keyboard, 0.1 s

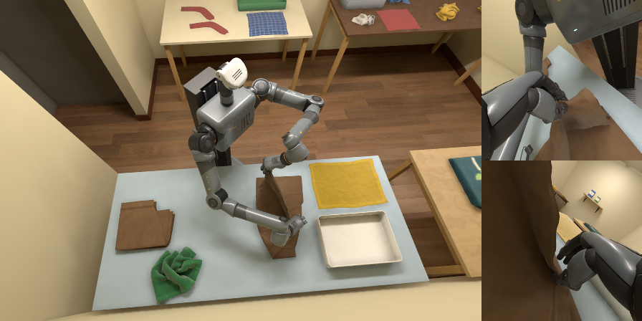R 297 1290 294, 23 96 16, 79 -28 55, 31, tips 17 23 123, 26 71 124, 6 71 124, -15 71 121. L 143 1056 512, -1 100 0, 100 1 1, 0, tips 18 -44 121, 25 -59 125, 6 -57 124, -13 -52 121. Base. Camera 1329, 0 88 47, 100 0 0

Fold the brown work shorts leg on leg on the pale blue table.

R> f3
